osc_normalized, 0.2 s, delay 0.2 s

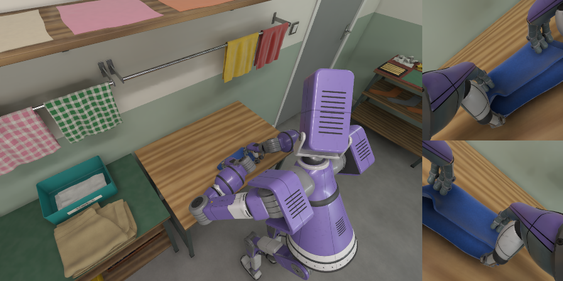R 403 -83 45, -2 0 -100, 100 9 -2, 60, tips 15 10 125, 21 85 126, 4 85 125, -13 86 122. L 391 70 46, -2 0 -100, -100 1 2, 63, tips 15 -8 124, 21 -86 125, 4 -86 125, -13 -86 121. Base. Camera -60 556 1052, 53 -39 -75, -57 -82 2

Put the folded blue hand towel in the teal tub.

[0.000, 0.006, -0.020, 0.003, 0.033, -0.001, -0.25, -0.001, 0.007, 0.000, 0.000, 0.000, 0.000, 0.000, 0.000, 0.000, 0.000, -0.006, 0.000, 0.001, -0.011, -0.021, -0.004, 0.040, 0.000, -0.18, 0.000, -0.022, 0.000, 0.000, 0.013, 0.000, 0.003, 0.008, 0.000, 0.000, 0.020, 0.000, 0.000, 0.000, 0.000]
